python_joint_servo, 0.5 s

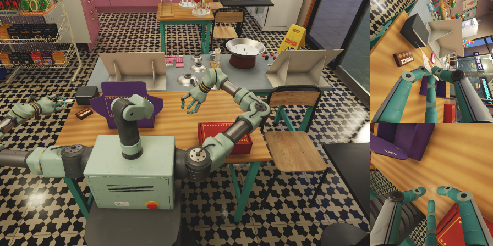R joints 94 50 -83 95 -91 92 -72, 514 -176 165, 0 53 -85, 0 -85 -53, 27, tips 0 -22 146, 19 10 146, -19 11 146. L joints 71 92 -78 98 -42 27 -55, 538 487 175, 84 -41 -34, 39 4 92, 0, tips 0 9 146, 5 -3 146, -6 -4 146. Torso joints 246. Base. Camera -505 -173 985, 74 1 -67, 2 -100 1
right.servo_j([1.648, 0.873, -1.445, 1.661, -1.592, 1.599, -1.254])
right.gripper.move(0.027)
right.move_thumb(0.000, -0.022, 0.146)
right.move_index(0.019, 0.010, 0.146)
right.move_middle(-0.019, 0.011, 0.146)
left.servo_j([1.245, 1.605, -1.367, 1.707, -0.739, 0.472, -0.953])
left.gripper.move(0.000)
left.move_thumb(0.000, 0.009, 0.146)
left.move_index(0.005, -0.003, 0.146)
left.move_middle(-0.006, -0.004, 0.146)
torso.move(0.246)
base.move(0.000, 0.000, 0.000)

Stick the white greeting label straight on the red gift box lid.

right.servo_j([1.647, 0.871, -1.445, 1.659, -1.592, 1.599, -1.254])
right.gripper.move(0.028)
right.move_index(0.019, 0.011, 0.146)
right.move_middle(-0.019, 0.011, 0.147)
left.servo_j([1.237, 1.676, -1.388, 1.764, -0.648, 0.470, -1.039])
left.move_thumb(0.000, -0.002, 0.141)
left.move_index(-0.007, 0.004, 0.138)
left.move_middle(0.007, 0.004, 0.138)
